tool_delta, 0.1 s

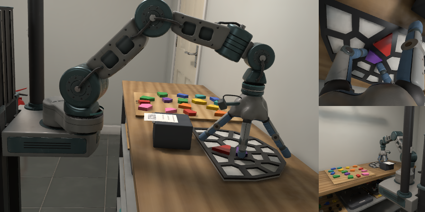R 266 329 836, 0 100 0, 32 0 95, 43, tips 0 -29 157, 117 0 144, 0 33 158, -117 0 145. Base. Camera 359, 2 26 97, 100 -9 0

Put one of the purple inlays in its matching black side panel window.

R500500491500500500501t500500500i500500499m500500500r499500500 B500500500
